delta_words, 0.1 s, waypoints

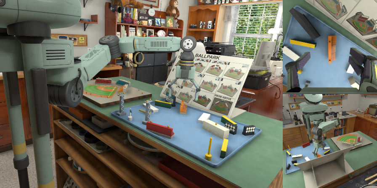R 211 276 953, 1 100 0, 96 0 -27, 109. Base. Camera 349, 1 27 96, 100 -5 0

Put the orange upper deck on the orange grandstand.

R down 23 near 2 tipaway 0 close 45 B500500500
